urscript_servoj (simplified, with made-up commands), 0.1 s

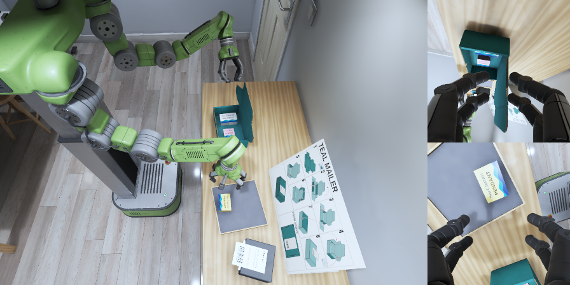R joints 14 0 67 47 62 -150 -112, 534 -310 959, 1 1 -100, -94 34 0, 83, tips 18 -50 147, 18 50 146, -18 50 146, -18 -50 146. L joints 18 7 57 51 105 -144 -104, 579 173 1031, 16 -68 -71, 96 27 -5, 28, tips 18 22 146, 18 -22 146, -18 -22 146, -18 22 147. Torso joints 735. Base. Camera 475 -674 1867, 1 51 -86, 100 -2 -1
right: servoj([0.2495, 0.0075, 1.1663, 0.8128, 1.0851, -2.6141, -1.9621])
right: rq_move(86)
right: set_thumb([0.018, -0.050, 0.147])
right: set_index([0.018, 0.050, 0.146])
right: set_middle([-0.018, 0.050, 0.146])
right: set_ring([-0.018, -0.050, 0.146])
left: servoj([0.3115, 0.1249, 1.0001, 0.8849, 1.8407, -2.5129, -1.8170])
left: rq_move(198)
left: set_thumb([0.018, 0.022, 0.146])
left: set_index([0.018, -0.022, 0.146])
left: set_middle([-0.018, -0.022, 0.146])
left: set_ring([-0.018, 0.022, 0.147])
set_torso([0.735])
set_base([0.000, 0.000, 0.0000])

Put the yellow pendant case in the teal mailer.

right: servoj([0.3172, 0.0428, 1.0884, 0.8631, 1.0949, -2.6326, -2.1918])
right: rq_move(85)
left: rq_move(197)
left: set_thumb([0.018, 0.023, 0.147])
set_base([0.000, 0.000, 0.0001])
